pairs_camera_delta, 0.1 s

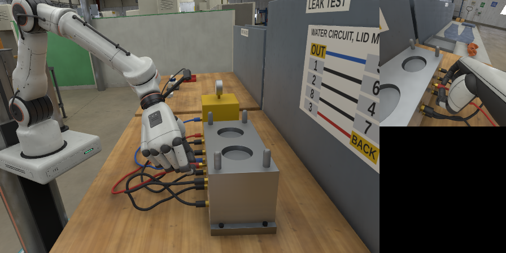R 9 112 670, 48 80 37, -1 42 -91, 0, tips 25 51 154, 26 80 156, 9 64 89, -14 61 79, -31 59 72. Base. Camera 464, -6 -92 -38

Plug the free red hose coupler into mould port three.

position x=+1 y=+0 z=+0 rotation rx=-0.4 ry=+0.4 rz=+0.5 grip=-1 thumb thumb_x=+5 thumb_y=+29 thumb_z=-17 index index_x=+7 index_y=-28 index_z=-19 middle middle_x=+0 middle_y=-1 middle_z=+1 ring ring_x=+0 ring_y=+0 ring_z=+0 little little_x=+1 little_y=+0 little_z=+0 | base forward=+0 left=+0 turn_left=+0.0
